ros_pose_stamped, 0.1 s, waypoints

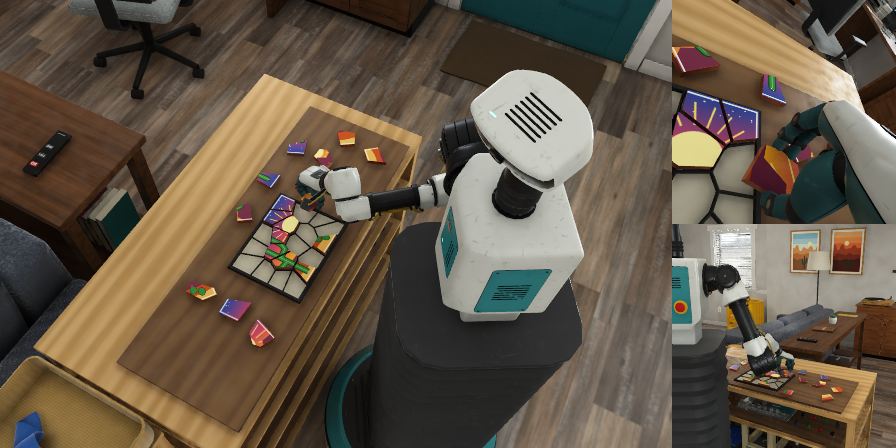R 310 -424 82, 3 -7 -100, 60 -79 8, 40, tips 14 16 124, 24 71 126, 6 70 125, -10 43 56, -22 42 51. Base. Camera 299 522 1428, -3 -54 -84, -100 4 2
pose: {position: {x: 0.3101, y: -0.4244, z: 0.0819}, orientation: {x: 0.947, y: 0.319, z: 0.005, w: 0.040}}
gripper: {position: 0.0395}
thumb: {thumb_x: 0.0142, thumb_y: 0.0162, thumb_z: 0.1243}
index: {index_x: 0.0241, index_y: 0.0713, index_z: 0.1255}
middle: {middle_x: 0.0059, middle_y: 0.0701, middle_z: 0.1250}
ring: {ring_x: -0.0100, ring_y: 0.0430, ring_z: 0.0559}
little: {little_x: -0.0218, little_y: 0.0416, little_z: 0.0513}
base: {forward: 0.0000, left: 0.0000, turn_left: 0.000}

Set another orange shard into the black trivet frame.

pose: {position: {x: 0.3527, y: -0.3830, z: 0.0812}, orientation: {x: 0.836, y: 0.546, z: 0.024, w: 0.049}}
gripper: {position: 0.0259}
thumb: {thumb_x: 0.0154, thumb_y: 0.0292, thumb_z: 0.1224}
index: {index_x: 0.0233, index_y: 0.0640, index_z: 0.1236}
middle: {middle_x: 0.0057, middle_y: 0.0648, middle_z: 0.1234}
ring: {ring_x: -0.0101, ring_y: 0.0432, ring_z: 0.0557}
little: {little_x: -0.0212, little_y: 0.0407, little_z: 0.0519}
base: {forward: -0.0002, left: -0.0006, turn_left: -0.001}
